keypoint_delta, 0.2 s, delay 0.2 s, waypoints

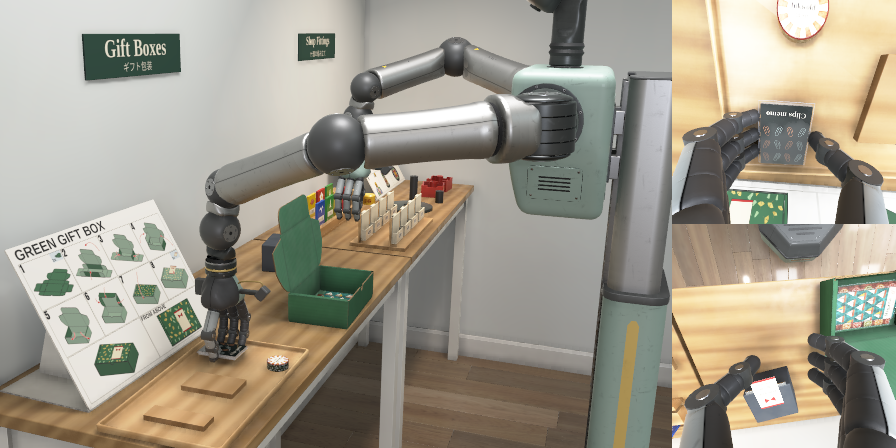R 50 448 1844, -4 100 -7, -33 -8 -94, 54, tips 0 -37 145, 23 35 147, 0 35 146, -23 35 147. L -211 601 1352, 0 100 -1, -32 -1 -95, 55, tips 0 37 145, 23 -35 147, 0 -35 147, -23 -35 147. Base. Camera 1408, 0 25 97, 100 -2 0

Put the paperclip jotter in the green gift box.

R500500500502501505499500497t500500500i500501500m500501500r500499500 L500500500506500518493499481t500489498i500505499m500506499r500505499 B500500500
